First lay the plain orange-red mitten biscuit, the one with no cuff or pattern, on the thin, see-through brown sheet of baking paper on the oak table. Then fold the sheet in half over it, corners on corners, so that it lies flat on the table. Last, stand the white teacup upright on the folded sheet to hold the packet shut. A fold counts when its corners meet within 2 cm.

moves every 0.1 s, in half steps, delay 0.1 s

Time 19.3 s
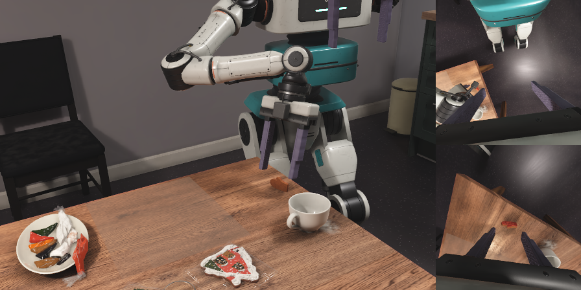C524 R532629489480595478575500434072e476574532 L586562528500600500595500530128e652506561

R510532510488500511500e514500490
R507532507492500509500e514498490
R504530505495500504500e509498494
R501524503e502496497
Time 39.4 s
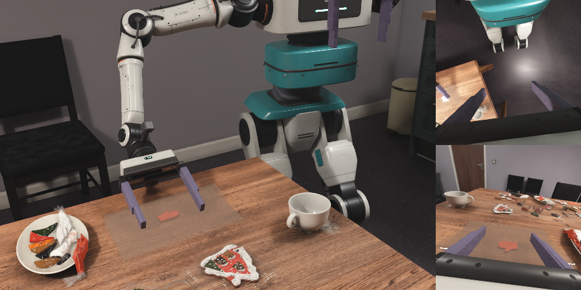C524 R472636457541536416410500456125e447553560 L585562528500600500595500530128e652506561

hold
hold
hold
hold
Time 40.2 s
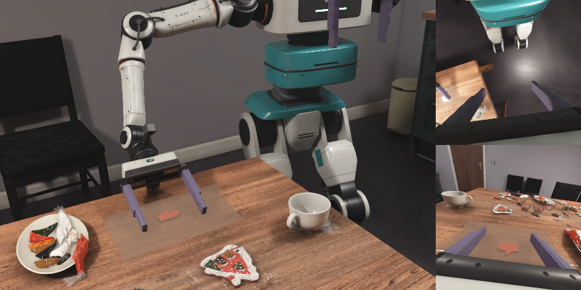C524 R473636456540536416410500457125e447553560 L585562528500600500595500530128e652506561

R513448499507502500500
R524444500514506500500
R530446499518508502500
R534452499521506502500
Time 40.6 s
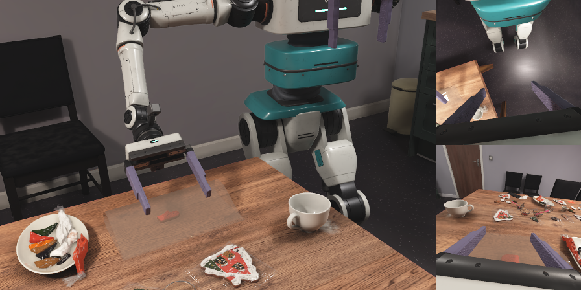C524 R477623456536544418408503461125e444544567 L586562528500600500595500530128e652506561

R536458500521506502500
R529470500516508501500
R523482499512506501500e503478492 Le500500500
R524488497509504501500e507478483
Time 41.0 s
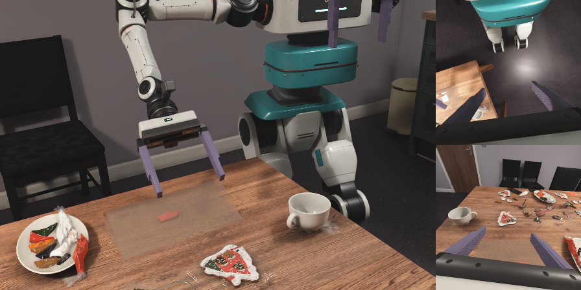C524 R484616456531555422406506467125e443538568 L585562528500600500595500530128e652506561

R526490498509504501500
R524484497509506501500
R533486498513506502500
R554488495521512502500
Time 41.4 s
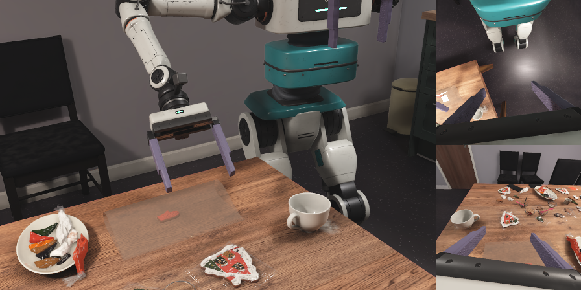C524 R490613455527562426404507471125e445535565 L586562528500600500595500530128e652506561

R574490497527516504500
R582492497525516505500e520630460
R582500497525518505500
R585502495526520508500
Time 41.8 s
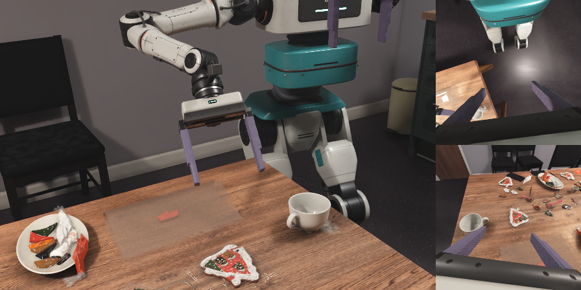C524 R507612455516576437401509485125e450561556 L585562528500600500595500530128e652506561

R587506496526520508500e592584403
R592506497525520510500
R592508497522520510500
R590514499517516507500
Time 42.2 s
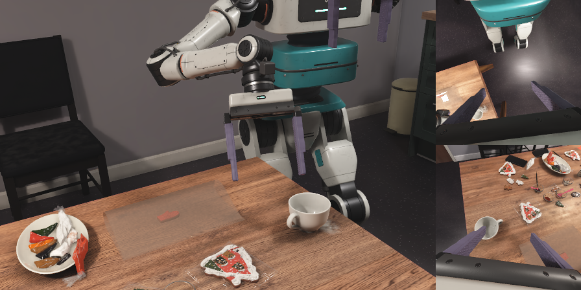C524 R528613454502587451400503502125e473575535 L585562528500600500595500530128e652506561

R582520497513512506500
R563522497508506503500
R541518496
R517510500
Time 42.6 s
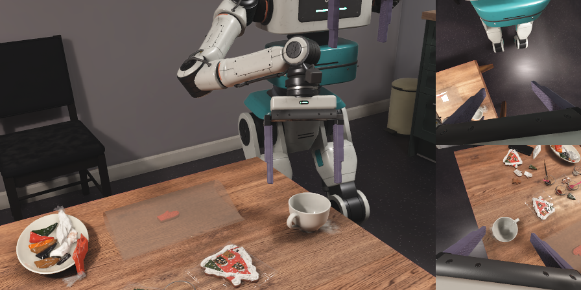C524 R542617453497590457400500508125e488578527 L586562528500600500595500530128e652506561

hold
R500502500
hold
hold
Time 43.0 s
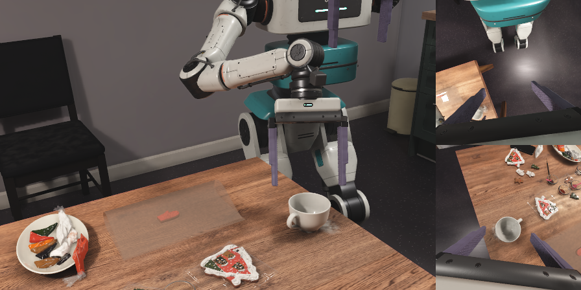C524 R542618453497590457400500508125e488578527 L586562528500600500595500530128e652506561

R501502498
R498518492
R498534484
R496544481
R497546479
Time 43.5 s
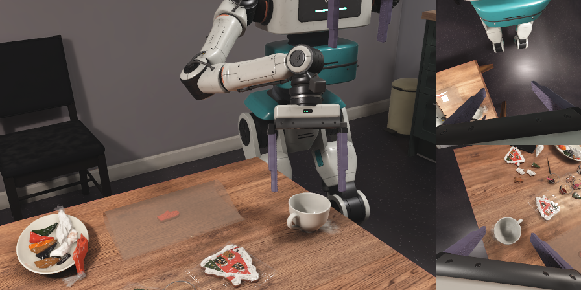C524 R542622451497590457400500508125e489579527 L585562528500600500595500530128e652506561

R499542480
R498536482
R498532484
R500528486
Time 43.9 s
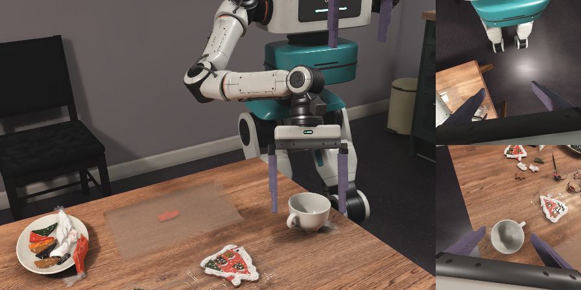C524 R542632446497590457400500508125e491582528 L585562528500600500595500530128e652506561

R498518492
hold
hold
R500498500500502500492
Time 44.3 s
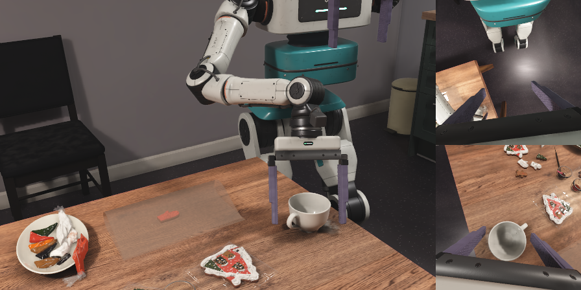C524 R542635445497590457400500507125e492583528 L585562528500600500595500530128e652506561

hold
hold
hold
R500500500500500500492
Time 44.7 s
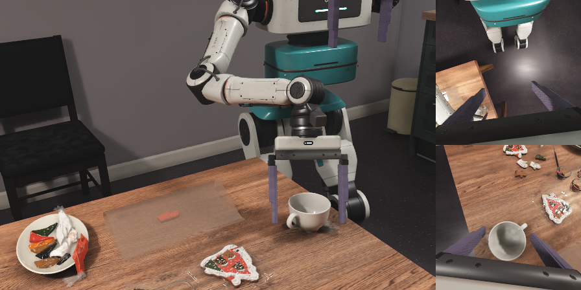C524 R541635445497590457400500508117e492583528 L585562528500600500595500530128e652506561

hold
R500500500500498500492
hold
R500500500500500500492
